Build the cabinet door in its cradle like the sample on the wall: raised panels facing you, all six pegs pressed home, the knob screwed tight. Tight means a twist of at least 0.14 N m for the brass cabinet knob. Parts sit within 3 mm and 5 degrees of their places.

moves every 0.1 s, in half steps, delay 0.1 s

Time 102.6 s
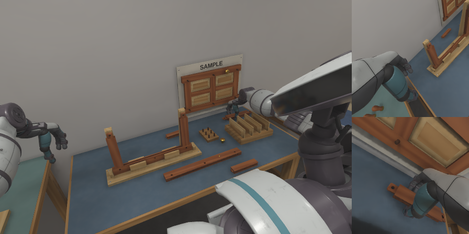C530 R592696583499600500469499595056t522520653i534596655m509596655e635632451 L373618405500600501509501400061t521483653i534401655m509401654e408588275

Rt500505500i500494500m500495500
Rt500504500i500494500m500495500
Rt500504500i500494500m500495500
Rt500504500i500494500m500501500
Rt500505500i500494500m500502500
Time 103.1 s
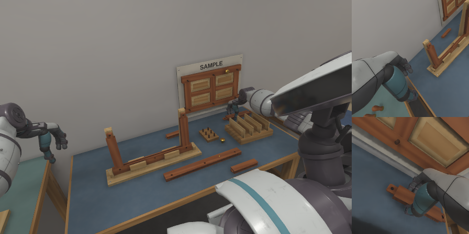C530 R592696583499600500469500595043t522525653i534588655m509588655e635632451 L373618405500600501509501400061t521483653i534401655m509401654e408588275

Rt500501500i500498500m500499500
Rt500510498i499495498m500493498
Rt501520496i499490497m500489497
Rt502527493i498487496m500488496
R502488501i499488497
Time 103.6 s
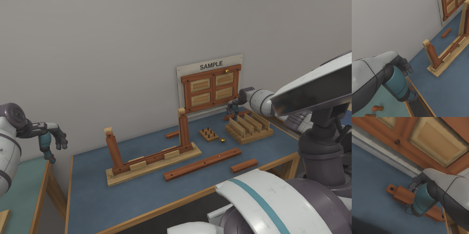C530 R593696583499600500469500595039t521527653i534585654m509586654e635632451 L373618405500600501509501400061t521483653i534401655m509401654e408588275

R501464503t502526494i499487497m499488497
R498440495503498499500
R489432477507494499500
R480436454512492495500
R471442434515488492500
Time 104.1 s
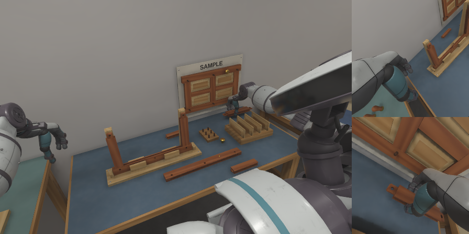C530 R591685580500600504466497594038t521528653i534585654m509586655e642631450 L373618406500600501508501400061t521483653i534401655m509401654e408588275

R462442419518484491500e599514467
R456438404522482491500e598508466
R453430394523480489500
R448426389523478489500
R450428390524478487500
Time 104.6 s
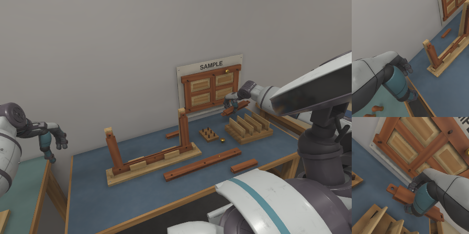C530 R581669557507597523452483586038t521528653i534585654m509586655e667635442 L373618406500600501508501400061t521483653i534401655m509401654e408589275

R450428390524478488500
R450430390524480488500
R450428390524480488500e536484487
R450430390524478488500e527482491
R450428390524478488500e521482495
